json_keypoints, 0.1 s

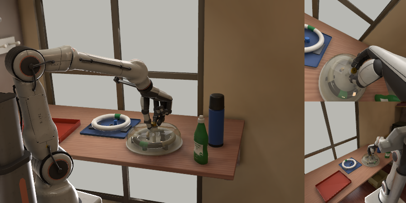R 514 -166 868, -1 2 -100, 98 -18 -1, 32, tips 21 40 176, 34 93 178, 9 92 178, -14 56 93, -30 56 85. Base. Camera -749 -806 1433, 85 43 -31, 44 -90 -3
{"arm": {"points": [515.1, -167.4, 987.8, 488.4, -161.0, 868.1, 539.1, -170.2, 867.4], "thumb": [20.9, 39.8, 176.4], "index": [33.9, 92.7, 178.1], "middle": [9.2, 92.5, 177.5], "ring": [-13.8, 56.5, 93.3], "little": [-30.4, 55.7, 84.6]}, "base": [0.0, 0.0, 0.000]}

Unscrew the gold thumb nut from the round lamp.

{"arm": {"points": [515.0, -166.2, 987.8, 489.8, -156.4, 868.0, 537.9, -175.0, 867.5], "thumb": [21.0, 39.6, 176.5], "middle": [9.3, 92.5, 177.5], "ring": [-13.9, 56.6, 93.5], "little": [-29.7, 55.6, 84.2]}, "base": [-0.1, 0.0, 0.000]}
